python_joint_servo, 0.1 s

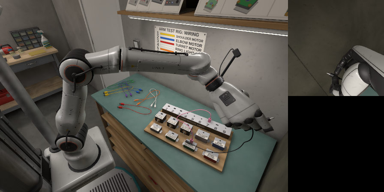R joints 25 17 85 -77 63 128, 656 -460 341, 63 -43 -64, -57 -82 -1, 0, tips 25 53 156, 26 78 158, 10 65 88, -15 62 78, -32 60 71. Torso joints 504. Base. Camera 156 -547 731, 38 70 -60, 85 -52 -7
arm.servo_j([0.435, 0.294, 1.482, -1.337, 1.095, 2.231])
arm.gripper.move(0.000)
arm.move_thumb(0.025, 0.053, 0.156)
arm.move_index(0.026, 0.078, 0.158)
arm.move_middle(0.010, 0.065, 0.088)
arm.move_ring(-0.015, 0.062, 0.078)
arm.move_little(-0.032, 0.060, 0.071)
torso.move(0.504)
base.move(0.000, 0.000, 0.000)

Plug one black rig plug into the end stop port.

arm.servo_j([0.339, 0.447, 1.359, -1.485, 1.473, 2.327])
arm.move_thumb(0.029, 0.074, 0.144)
arm.move_index(0.031, 0.057, 0.145)
arm.move_middle(0.009, 0.064, 0.089)
arm.move_ring(-0.015, 0.062, 0.079)
arm.move_little(-0.031, 0.059, 0.072)
